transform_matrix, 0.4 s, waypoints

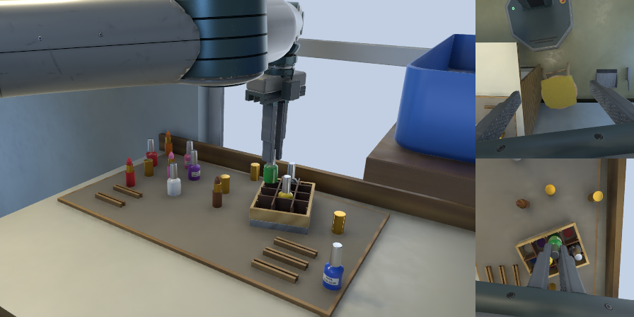R 641 -570 126, 0 0 -100, 93 -37 0, 15. L 354 72 325, 0 0 -100, 0 100 0, 128. Base. Camera -109 -792 419, 87 34 -36, 38 -92 3
right matrix: 0.375 0.927 0.000 0.641 0.927 -0.375 0.004 -0.570 0.004 -0.001 -1.000 0.126; gripper: 0.015
left matrix: -1.000 -0.001 -0.002 0.354 -0.001 1.000 0.001 0.072 0.002 0.001 -1.000 0.325; gripper: 0.128
base: 0.000 0.000 0.000

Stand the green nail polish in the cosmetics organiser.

right matrix: 0.375 0.927 -0.007 0.640 0.927 -0.375 -0.001 -0.570 -0.004 -0.006 -1.000 0.102; gripper: 0.000
left matrix: -1.000 -0.001 -0.003 0.354 -0.001 1.000 0.001 0.072 0.003 0.001 -1.000 0.325
